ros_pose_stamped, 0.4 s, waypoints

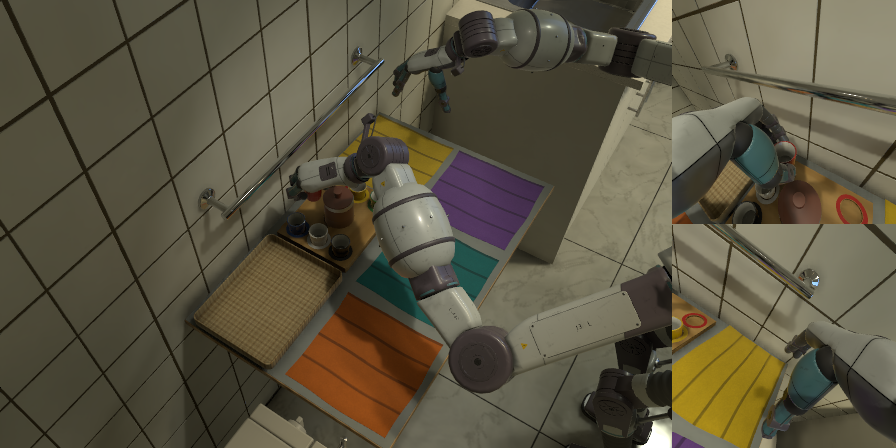R 833 -159 166, 0 0 -100, 100 0 0, 119, tips 21 -14 152, 30 130 154, 6 130 155. L 910 245 161, 36 -27 -89, -69 -72 -7, 36, tips 22 -30 153, 30 -87 154, 6 -84 154. Base. Camera 310 1066 1278, 35 -52 -78, -85 -52 -2
right_pose: {position: {x: 0.8331, y: -0.1595, z: 0.1658}, orientation: {x: 0.707, y: 0.707, z: 0.000, w: 0.000}}
right_gripper: {position: 0.1190}
right_thumb: {thumb_x: 0.0213, thumb_y: -0.0136, thumb_z: 0.1519}
right_index: {index_x: 0.0299, index_y: 0.1296, index_z: 0.1536}
right_middle: {middle_x: 0.0057, middle_y: 0.1302, middle_z: 0.1545}
left_pose: {position: {x: 0.9101, y: 0.2447, z: 0.1609}, orientation: {x: 0.899, y: -0.371, z: 0.226, w: 0.057}}
left_gripper: {position: 0.0355}
left_thumb: {thumb_x: 0.0218, thumb_y: -0.0296, thumb_z: 0.1530}
left_index: {index_x: 0.0298, index_y: -0.0871, index_z: 0.1545}
left_middle: {middle_x: 0.0058, middle_y: -0.0839, middle_z: 0.1541}
base: {forward: 0.0000, left: 0.0000, turn_left: 0.000}

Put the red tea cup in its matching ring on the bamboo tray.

right_pose: {position: {x: 0.8334, y: -0.1595, z: 0.1664}, orientation: {x: 0.707, y: 0.707, z: 0.000, w: 0.001}}
left_pose: {position: {x: 0.9204, y: 0.1165, z: 0.1477}, orientation: {x: 0.897, y: -0.377, z: 0.225, w: 0.060}}
left_gripper: {position: 0.0205}
left_thumb: {thumb_x: 0.0227, thumb_y: -0.0393, thumb_z: 0.1511}
left_index: {index_x: 0.0296, index_y: -0.0811, index_z: 0.1534}
left_middle: {middle_x: 0.0061, middle_y: -0.0812, middle_z: 0.1532}
base: {forward: 0.0000, left: 0.0002, turn_left: 0.000}
